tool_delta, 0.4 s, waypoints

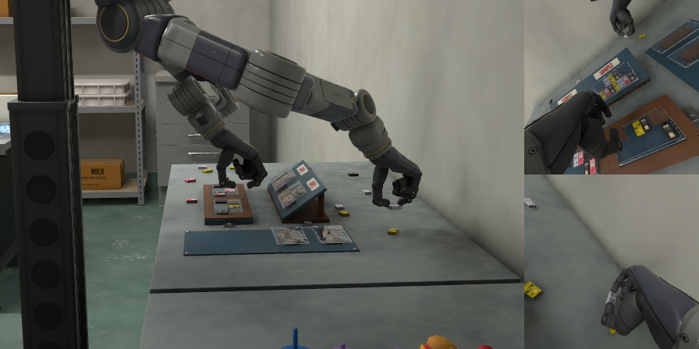R 269 367 1525, -1 100 1, 91 0 42, 10, tips 18 29 107, 18 64 108, 7 44 66, -9 40 59, -21 40 53. L -46 359 1665, 0 100 -4, -99 0 -13, 12, tips 17 -28 107, 18 -66 108, 6 -43 74, -10 -40 66, -21 -39 59. Base. Camera 407, 0 19 98, 100 0 0

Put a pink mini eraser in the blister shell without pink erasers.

R535465465501504451490t500503498i501495497m500501498r499501499l500501499 L418461473500499491499t500500499i500500500m500500500r500499499l500500500
